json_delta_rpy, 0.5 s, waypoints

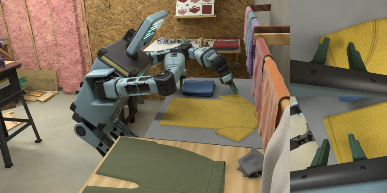R 400 47 914, 0 0 -100, 100 3 0, 40. L 732 156 880, 50 2 -86, 4 -100 0, 38. Base. Camera 757 -1479 1512, -32 87 -38, 95 32 -7

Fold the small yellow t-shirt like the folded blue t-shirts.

{"right": {"position": {"x": 0.2, "y": 23.3, "z": -36.2}, "rotation": {"roll": -0.3, "pitch": -0.2, "yaw": 0.9}, "grip": 0.34}, "left": {"position": {"x": 0.1, "y": -0.2, "z": -0.2}}, "base": {"forward": 0.0, "left": 0.1, "turn_left": 0.0}}
